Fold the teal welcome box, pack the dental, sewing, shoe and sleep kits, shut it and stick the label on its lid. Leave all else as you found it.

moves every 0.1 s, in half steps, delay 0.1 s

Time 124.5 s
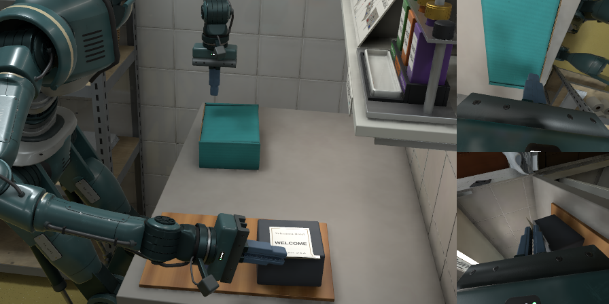C528 R529665456596525514476597496000e404636460 L496656615501600500400501508000e480572682

hold
hold
hold
R500500500
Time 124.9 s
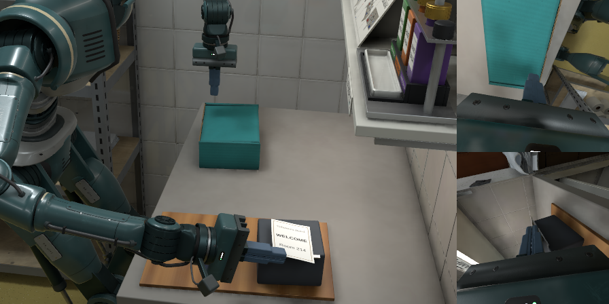C528 R530665457596525515476597496000e404636461 L496656615501600500400501508000e480572682

hold
hold
R493456505500494500500
R484416515499486502500
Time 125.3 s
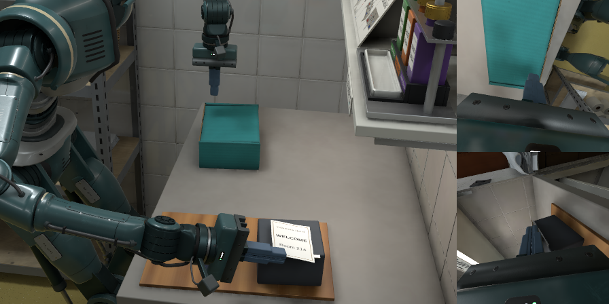C528 R529659458595524517476597496000e403634459 L497657615501600500400501508000e480572682

R476414543496472502500
R472442571495460503500
R478472592496456505500
R483488605497456503500
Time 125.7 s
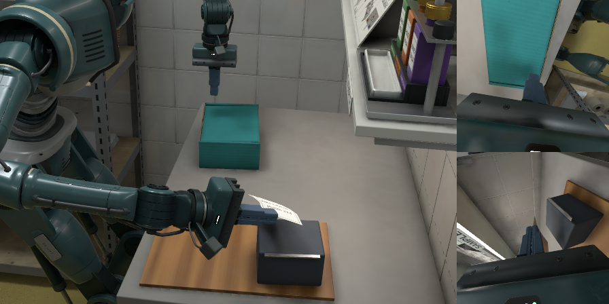C528 R524648474586528542476596485000e401624456 L496656615501600500400501508000e480572682

R485500612497456503500
R487502610496458505500
R487500610495458503500
R487500610496458502500
